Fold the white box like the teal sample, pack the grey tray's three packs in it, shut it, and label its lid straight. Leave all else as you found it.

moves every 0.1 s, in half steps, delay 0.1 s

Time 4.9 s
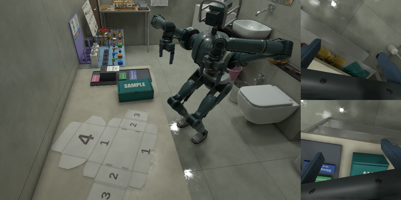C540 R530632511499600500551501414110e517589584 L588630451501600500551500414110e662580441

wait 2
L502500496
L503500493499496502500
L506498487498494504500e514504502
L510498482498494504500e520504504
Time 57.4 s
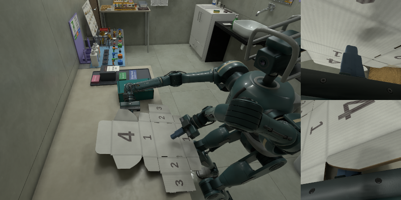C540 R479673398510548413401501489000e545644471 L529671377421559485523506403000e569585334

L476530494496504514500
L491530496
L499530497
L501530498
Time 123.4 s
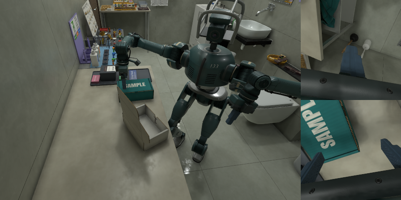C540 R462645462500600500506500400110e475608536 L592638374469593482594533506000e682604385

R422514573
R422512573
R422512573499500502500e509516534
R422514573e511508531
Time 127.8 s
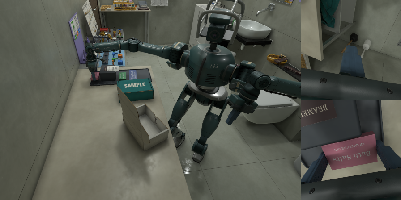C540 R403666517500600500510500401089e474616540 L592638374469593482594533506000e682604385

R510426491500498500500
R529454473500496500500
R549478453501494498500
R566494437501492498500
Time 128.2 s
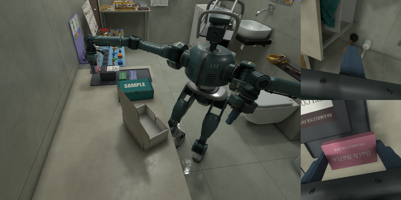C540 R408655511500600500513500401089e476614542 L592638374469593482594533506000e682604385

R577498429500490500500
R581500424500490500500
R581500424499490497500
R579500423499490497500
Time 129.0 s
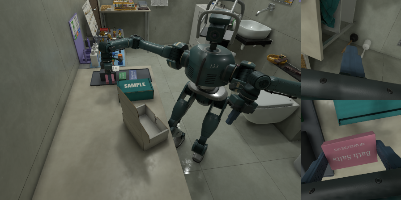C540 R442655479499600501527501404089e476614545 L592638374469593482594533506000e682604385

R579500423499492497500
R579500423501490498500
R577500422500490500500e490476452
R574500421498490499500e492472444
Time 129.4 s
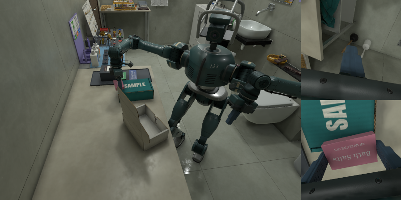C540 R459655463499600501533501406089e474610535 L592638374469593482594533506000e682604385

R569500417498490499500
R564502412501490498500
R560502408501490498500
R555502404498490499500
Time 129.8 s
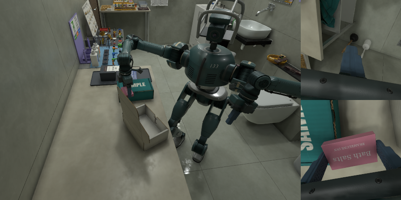C540 R473655444500600501540501409089e473605519 L592638374469593482594533506000e682604385

R550502404498492499500e510480406
R550502404500492500500
R550500404500490500500
R550502404498490499500
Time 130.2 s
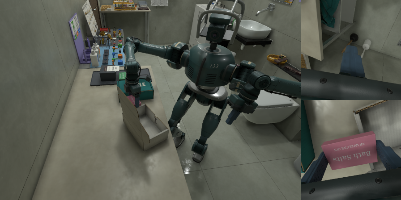C540 R485656421500600501547501412089e476602498 L592638374469593482594533506000e682604385

R549502403497490501500
R547502407499490502500
R546502413500492500500
R536500433498494499500
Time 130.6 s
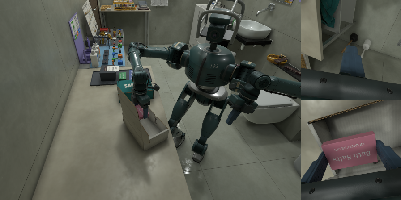C540 R494656403500600501552501415089e485603478 L592638374469593482594533506000e682604385

R523500453497496501500
R510500478
R503500493500498500500
hold
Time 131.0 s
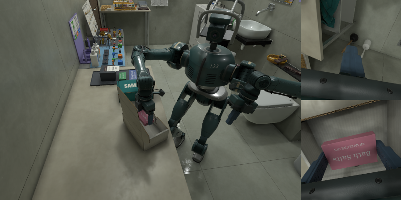C540 R498656397500600500554500416089e489603472 L592638374469593482594533506000e682604385

hold
R499516502
R499534502e497506503
R499550502
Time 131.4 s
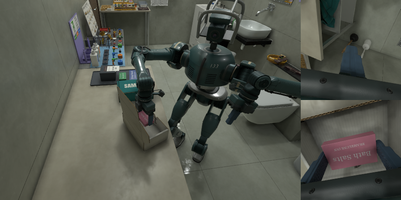C540 R497661397500600500555500416089e488604472 L592638374469593482594533506000e682604385

R502556501
R502564501
R501562503
R501552503
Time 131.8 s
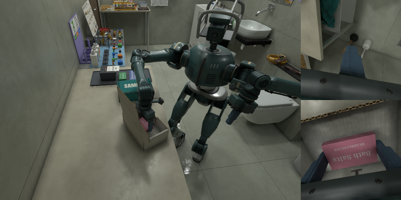C540 R498673397500600500555500416089e487610471 L592638374469593482594533506000e682604385

R502540501500502500512
R500524500
R500508500
hold
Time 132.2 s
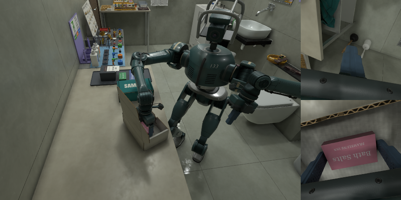C540 R498679398500600500554500416101e487613471 L592638374469593482594533506000e682604385

hold
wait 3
R500498500
hold
hold
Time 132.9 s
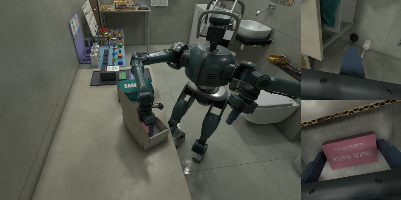C540 R498678398500600500554500416101e487613471 L592638374469593482594533506000e682604385

hold
R500484500
R500464500
R500438500
R499422502500500500497
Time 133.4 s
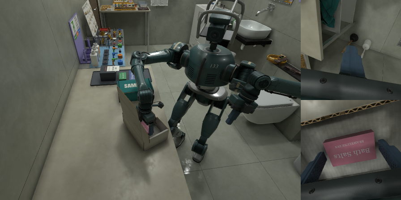C540 R498671398500600500554500416101e487609472 L592638374469593482594533506000e682604385

R497414507500506500500
R495422517500514500497
R487446536500532500497
R478468551500548500500e478472550
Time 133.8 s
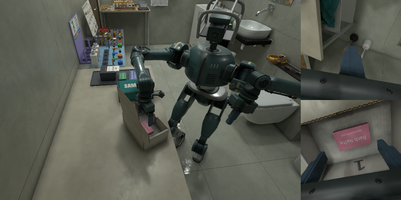C540 R496655401500600500543500410095e486602476 L592638374469593482594533506000e682604385

R471480562501558498497
R472484564501560498500
R471486566503562499497
R471486566502562501500
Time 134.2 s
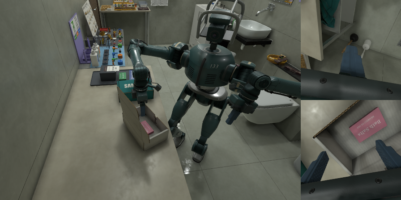C540 R490651415500600500500500400089e480598490 L592638374469593482594533506000e682605385

R471484566502562501497
R471484566500562500500
R471486566501562498497e488490567
R471486566501560498500
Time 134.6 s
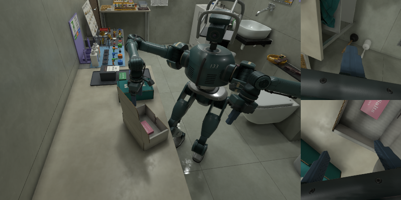C540 R485649427500600499461499408083e477597504 L592638374469593482594533506000e682604385

R471484566502560501497
R471484566502560501500
R473484562501558498497
R475488557501554498500
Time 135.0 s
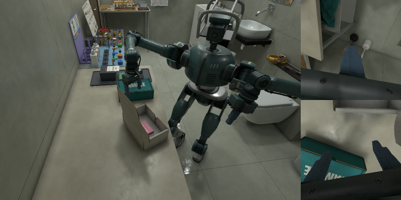C540 R479645442500600500425500434077e475597519 L592638374469593482594533506000e682604385

R480490541502542501497
R486494527502526501500
R494496515500512500500
R498500506500504500500
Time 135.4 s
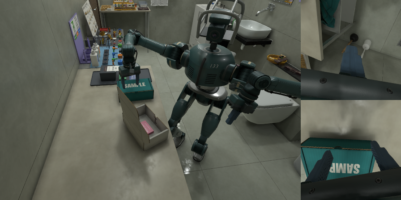C540 R475643450500600500410500457074e475598525 L592638374469593482594533506000e682604385

R500500500
hold
B500501499
B503504491
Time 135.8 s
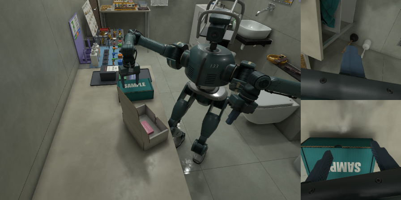C540 R475643450500600500410500457074e476598525 L592638374469593482594533506000e682604385

B508510475
B513517458
B518523444
B520526436
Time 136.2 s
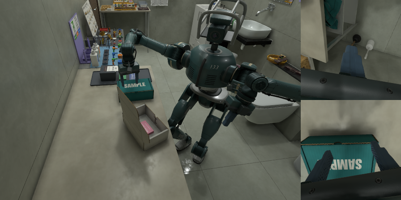C540 R473643455500600500406500465074e482598531 L583638369467593485594533498000e671604369

B521527434
B520525437
B517522446
B513516460
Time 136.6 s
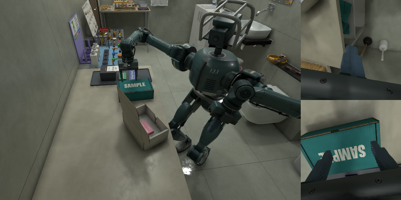C540 R472643466500600500401500484074e494598539 L563638361465593491592533480000e650604344

B507509477
hold
hold
hold
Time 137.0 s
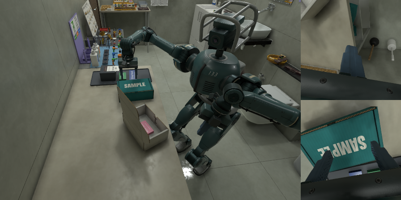C540 R471643470500600500401500490074e497598540 L556638359465593493591533474000e645604340

hold
hold
R502504516
R501508538
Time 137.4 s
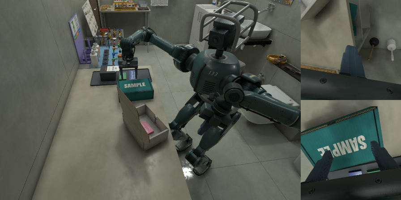C540 R472644472500600500401500490074e497599541 L557638359464593493591533474000e645604340

R500512565
R502514586
R504518600
R505520605
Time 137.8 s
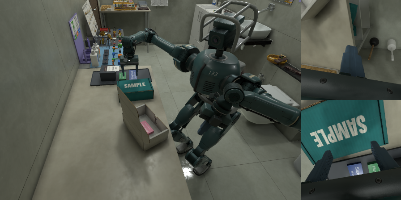C540 R472647488500600500401500490074e503607555 L557638359464593493591533474000e645604340

R504520606
R502520606
R502520606500500500500
R504520606
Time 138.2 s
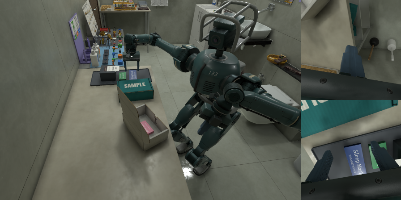C540 R473651511500600499401500490074e515620569 L557638359464593493591533474000e645604340

R503520604
R502518595
R501514572e534540517
R501510548
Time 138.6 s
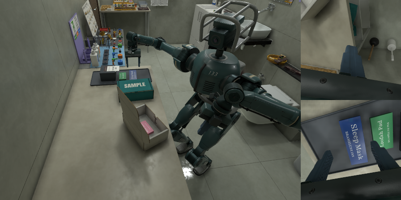C540 R474655531500600499401500490074e525631576 L557638359464593493591533474000e645604340

R500504524
hold
hold
hold
R494516499
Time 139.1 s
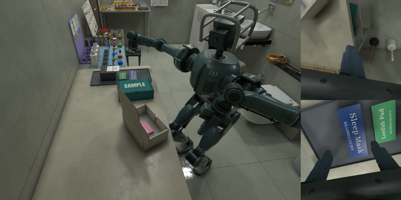C540 R474655534500600500401500490074e526632577 L557638359464593493591533474000e645604340

R487532501
R486552503
R490564502499502502500
R496570500
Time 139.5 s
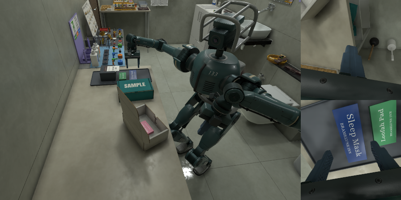C540 R471665534500600500400500490074e528633577 L557638359464593493591533474000e645604340

R498568499500500500497
R498556499500500500500e508514501
R500542500500500500497e506514501
R500522500e506504502
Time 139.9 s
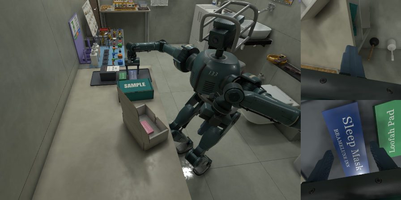C540 R471678534500600500400500491068e530636578 L557638359464593493591533474000e645604340

R500508500500500500497
hold
R500498500500500500497
hold
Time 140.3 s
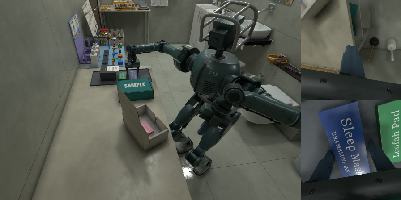C540 R471679534500600500400500490062e531635578 L557638359464593493591533474000e645604340

R500500500500500500497
hold
R500500500500500500497
hold
